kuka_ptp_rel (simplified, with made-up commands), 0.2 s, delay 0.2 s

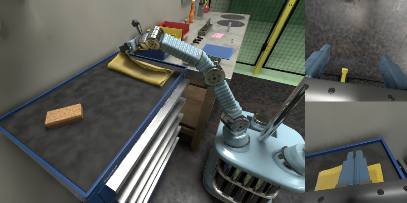R joints 51 9 -17 40 -34 51 -151, 185 -856 1040, -7 -92 -39, -100 7 0, 4. L joints -23 12 2 60 -20 115 18, 424 202 948, 0 0 -100, 0 100 0, 94. Torso joints 245. Camera 781 -333 1346, -65 -38 -66, -49 87 -2

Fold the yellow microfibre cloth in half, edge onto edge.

R: PTP_REL {A1 0.87, A2 0.33, A3 -0.25, A4 0.16, A5 1.01, A6 0.40, A7 -0.43}
R: GRIP(5.2)
